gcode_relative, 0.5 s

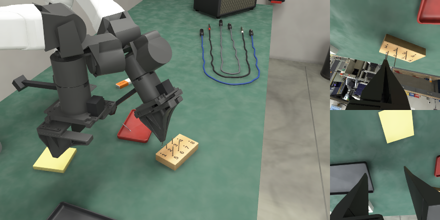R 270 13 114, 2 -3 -100, -10 99 -3, 75. L 428 151 66, 60 -20 -77, 19 98 -10, 1. Camera 632 -357 523, -29 77 -57, 93 36 1

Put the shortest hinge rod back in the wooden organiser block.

T2 G91 G1 X-2.4 Y-1.7 Z-7.5 A4.5 B-5.9 C-6.2 S0.0
